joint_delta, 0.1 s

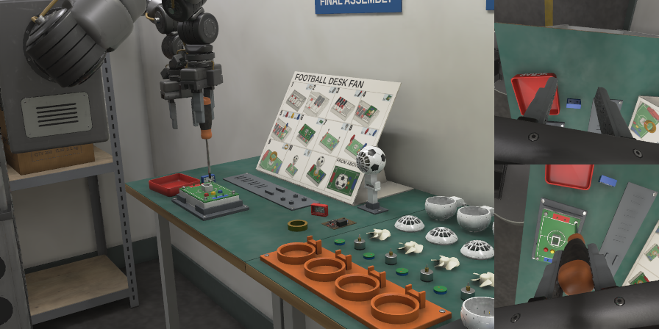R joints 127 -17 -119 101 -43 27 -97, 403 88 205, 0 1 -100, 79 61 1, 29. L joints 114 47 -119 131 -71 5 80, 411 310 152, 0 0 -100, 100 0 0, 48. Torso joints 726. Base. Camera -32 -1339 469, 34 91 -25, 93 -37 -6

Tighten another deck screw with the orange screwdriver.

R495496493498505497366492 L500500500500500500500500 B500500500
